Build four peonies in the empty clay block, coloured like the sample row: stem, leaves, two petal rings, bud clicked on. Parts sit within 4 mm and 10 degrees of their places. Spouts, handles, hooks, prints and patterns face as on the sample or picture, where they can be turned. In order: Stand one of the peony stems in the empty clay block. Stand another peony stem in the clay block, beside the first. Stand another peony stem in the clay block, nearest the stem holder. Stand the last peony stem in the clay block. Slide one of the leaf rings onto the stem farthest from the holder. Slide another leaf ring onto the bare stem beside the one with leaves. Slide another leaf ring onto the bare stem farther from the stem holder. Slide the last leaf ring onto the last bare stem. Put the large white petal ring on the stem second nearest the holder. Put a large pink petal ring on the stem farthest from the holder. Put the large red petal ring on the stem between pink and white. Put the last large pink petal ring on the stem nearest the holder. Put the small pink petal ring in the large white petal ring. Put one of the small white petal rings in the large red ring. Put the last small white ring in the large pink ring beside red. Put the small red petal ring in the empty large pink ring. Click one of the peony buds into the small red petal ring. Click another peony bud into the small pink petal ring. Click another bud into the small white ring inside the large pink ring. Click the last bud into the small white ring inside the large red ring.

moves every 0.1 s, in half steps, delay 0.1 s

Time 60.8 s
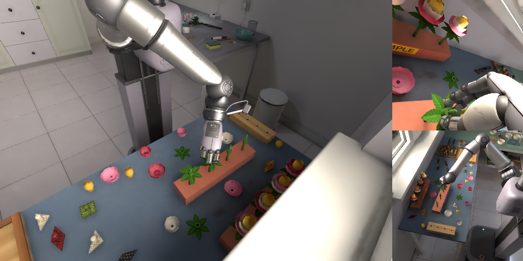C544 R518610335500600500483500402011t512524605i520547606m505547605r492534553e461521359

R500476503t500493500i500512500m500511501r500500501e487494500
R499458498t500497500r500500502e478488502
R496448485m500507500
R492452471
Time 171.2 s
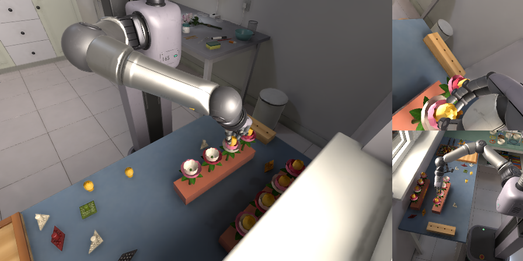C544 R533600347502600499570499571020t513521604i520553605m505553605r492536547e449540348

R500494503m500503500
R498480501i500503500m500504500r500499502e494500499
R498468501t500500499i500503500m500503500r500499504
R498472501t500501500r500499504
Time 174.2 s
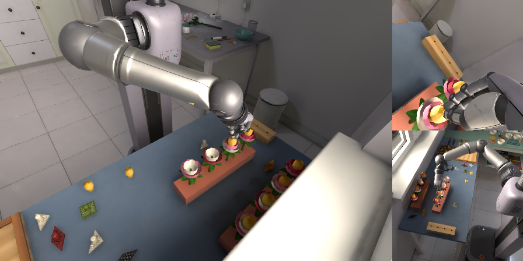C544 R533596347502600499570499571000t513536604i520543605m505542605r492534551e448540348

R500506503
R501512502
R501516502
R503518503
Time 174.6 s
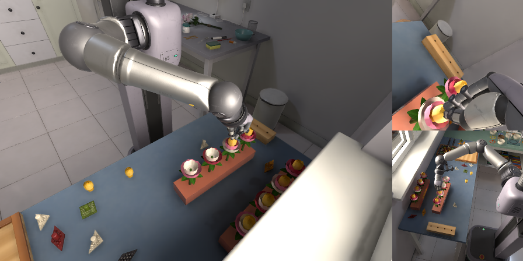C544 R533597347503600499570499571000t513535604i519542605m505542605r492534551e448540348

R500524503t501506498i500498499m500495499
R498526501t501507498i500498499r500501499
R500526500m500495498
hold
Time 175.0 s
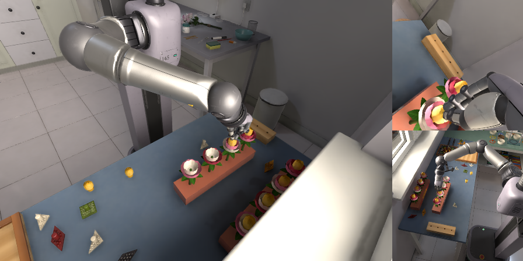C544 R533598347504600498570499571000t513534605i519540604m506539605r492535550e448540348

hold
Rm499498499
hold
hold
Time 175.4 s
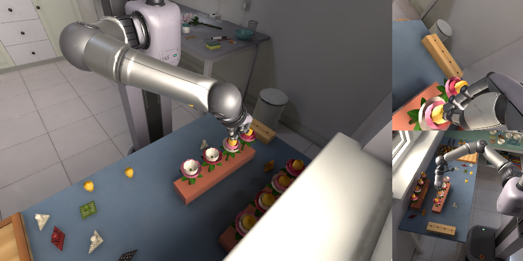C544 R533598347504600498570499571000t513534605i519540604m505539604r492535550e448540348

hold
hold
hold
hold
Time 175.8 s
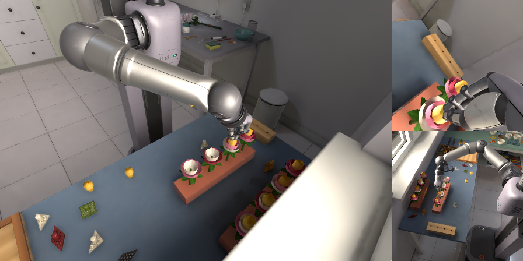C544 R533598347504600498570499571000t512534605i519540604m505539604r492535550e448540348

hold
hold
hold
hold
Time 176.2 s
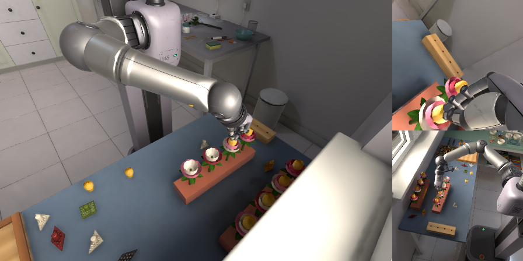C544 R533598347504600498570499571000t512534605i519540604m505539604r492535550e448540348

R499514498
R499506498
R500498500
R500492500t501508497m500499499
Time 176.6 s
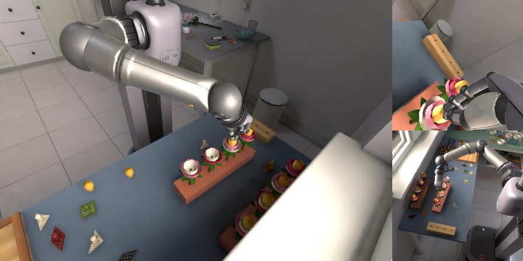C544 R533598347503600499570499571000t513535605i520541604m505539605r492535550e448540348

R500490503t501509497i499498500r500500499
R500492503t501510496i499497499m500497498
Ri499496498r500501498
Rt501508497i499496498m500497498
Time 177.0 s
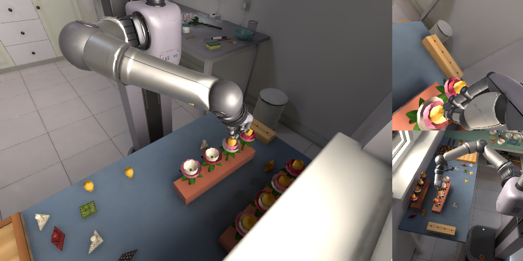C544 R533597347502600499570499571000t513536604i520542605m505541605r492535549e448539348

Rt501509497m499496498
Rr500500499
Rt500507497i499498499m499499499
Rt500496500i501506501m501508501r500499503
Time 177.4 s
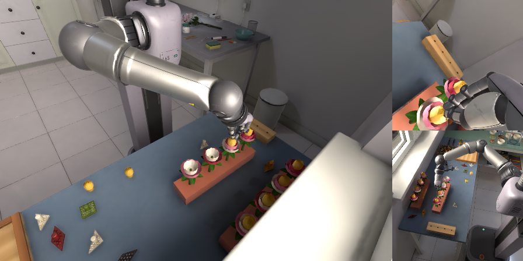C544 R533597347502600499570499571000t513537604i520542605m505540605r492536548e448539348

Rt500484500i501515500m501517501r500498506
Rt500481501i500517500m501519501r500499505
Ri500514500r500499505
Ri499508500m500507500
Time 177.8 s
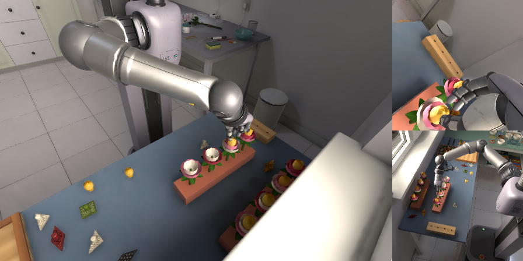C544 R533597347502600499570499571026t513521605i520558605m506559606r492534553e448539348

hold
hold
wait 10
R501504502
R501514502
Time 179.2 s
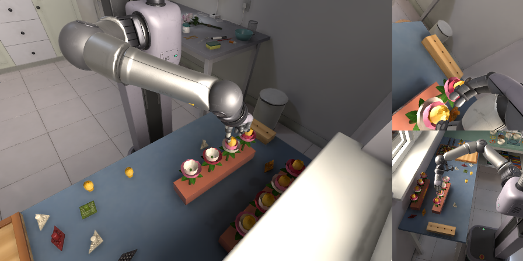C544 R533597347502600499570499571032t513517605i520562605m506561606r492534555e448540348

R501522502
R500522503
R501514504
hold
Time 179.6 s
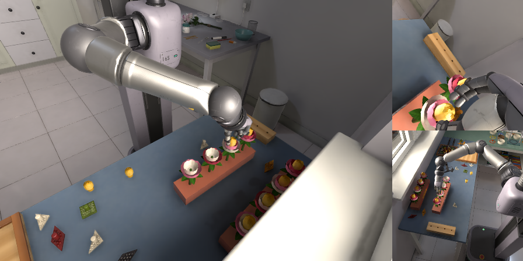C544 R533600347502600499570499571032t513517605i520562605m506561606r492534555e448541348

hold
R500500503
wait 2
Rt500507500i500495500m500494500
R501498502
